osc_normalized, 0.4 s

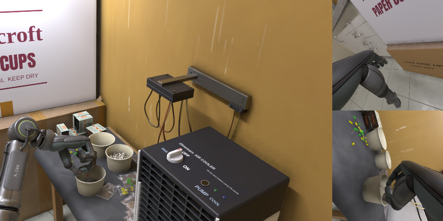R 418 -475 67, -21 -62 -76, 85 -50 17, 0, tips 21 45 128, 22 64 129, 8 53 77, -12 50 69, -26 49 62. L 448 408 184, 0 0 -100, -100 0 0, 114, tips 18 13 147, 25 -124 148, 5 -125 149, -15 -125 145, -33 -123 122. Camera -507 -772 807, 88 7 -46, 13 -99 9

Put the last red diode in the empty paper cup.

[0.000, 0.000, 0.000, 0.000, 0.000, 0.000, 0.79, 0.002, -0.071, 0.013, -0.007, 0.080, 0.000, -0.006, 0.000, 0.047, 0.001, -0.007, 0.047, -0.005, -0.005, 0.023, 0.000, 0.000, 0.000, 0.000, 0.000, 0.000, -1.00, 0.000, 0.000, 0.000, 0.000, 0.000, 0.000, 0.000, 0.000, 0.000, 0.000, 0.000, 0.000, 0.000, 0.000, 0.000]
